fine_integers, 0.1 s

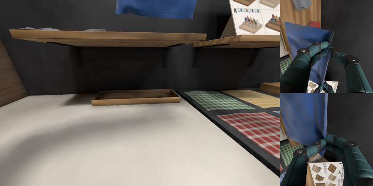R 530 -174 558, 87 2 -50, 50 1 87, 0, tips 0 -8 145, 12 6 146, -12 4 146. L 530 -16 559, 86 2 -50, 50 2 86, 0, tips 0 8 145, 12 -3 147, -12 -4 147. Base. Head -5 22. Camera 200 -8 250, 92 -8 -38, -9 -100 0
53010,-17426,55794,15732,16033,9316,0,0,-810,14473,1151,590,14650,-1152,438,14614,52973,-1581,55890,15676,16083,9180,0,0,772,14482,1151,-291,14684,-1152,-363,14655,0,0,0,-877,3856

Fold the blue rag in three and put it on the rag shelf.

55202,-17624,56494,15746,15998,9272,19,0,1543,13074,1151,-1410,13584,-1152,-1446,13624,55110,-1265,56692,15640,16085,9204,0,0,-1608,13078,1152,1776,13507,-1151,1623,13580,-3,4,-1,-874,3858
